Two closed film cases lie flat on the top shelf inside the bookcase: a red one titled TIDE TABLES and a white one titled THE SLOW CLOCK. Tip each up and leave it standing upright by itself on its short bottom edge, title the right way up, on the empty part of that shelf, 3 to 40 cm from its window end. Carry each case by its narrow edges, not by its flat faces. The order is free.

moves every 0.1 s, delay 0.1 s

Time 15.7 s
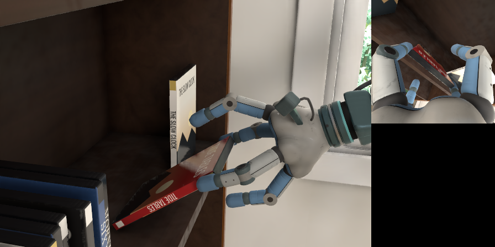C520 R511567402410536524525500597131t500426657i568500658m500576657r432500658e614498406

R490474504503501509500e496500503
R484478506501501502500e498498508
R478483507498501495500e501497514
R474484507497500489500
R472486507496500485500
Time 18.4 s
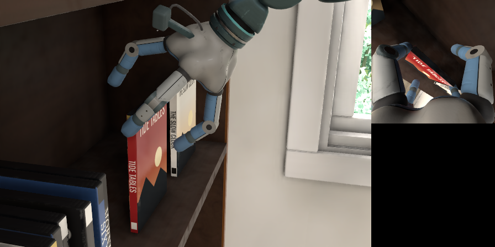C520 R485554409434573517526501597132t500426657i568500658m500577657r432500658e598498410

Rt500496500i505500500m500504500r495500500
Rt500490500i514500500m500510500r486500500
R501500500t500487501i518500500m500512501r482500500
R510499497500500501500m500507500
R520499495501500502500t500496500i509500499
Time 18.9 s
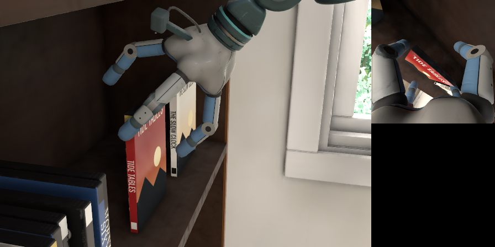C520 R486555409434573517526501597155t500414657i582500658m500588657r418500658e599498410

R533498492502500504500m500499500
R541498489502500505500
R548498487501500504500
R550499486501500503500
R548500487501500503500
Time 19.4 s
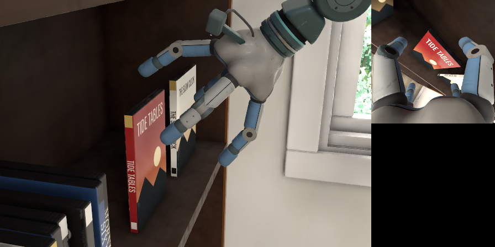C520 R505553404429568519526500597157t500412657i587500657m500588657r413500658e618497417

R543501489501500503500
R532501492
R521501494
R510501496500500500500
hold
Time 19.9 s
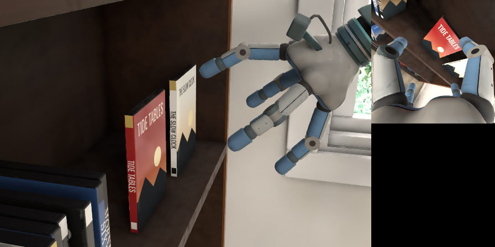C520 R523554399426564519526500597157t500412657i587500657m500588657r413500658e625498424

R500500500
hold
hold
hold
hold
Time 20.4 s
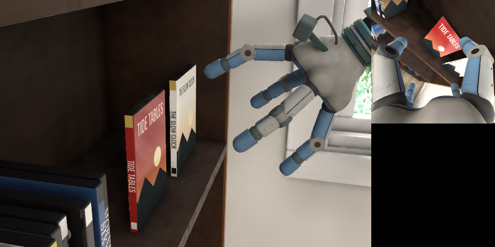C520 R523554399426564519526500597157t500412657i587500657m500588657r413500658e625498424

hold
hold
hold
hold
hold
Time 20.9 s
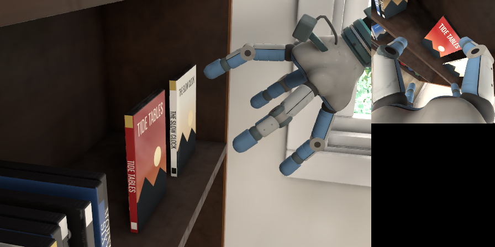C520 R523554399426564519526500597157t500412657i587500657m500588657r413500658e625498424

done
